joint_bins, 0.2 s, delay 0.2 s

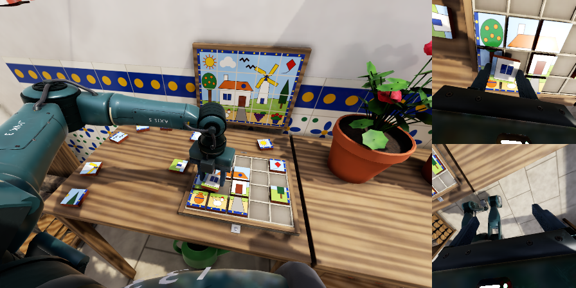R joints -9 118 32 129 -55 89 -132, 303 -286 1081, 0 0 -100, 0 -100 0, 110. L joints 85 44 -97 110 -97 82 71, 419 168 859, 0 1 -100, 6 -100 -1, 51. Torso joints 361. Base. Head 22 41. Camera 108 31 1296, 70 28 -66, 37 -93 0

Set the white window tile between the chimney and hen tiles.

128 128 128 128 128 128 128 255 128 126 128 127 126 128 133 98 128 128 128 128 128 128
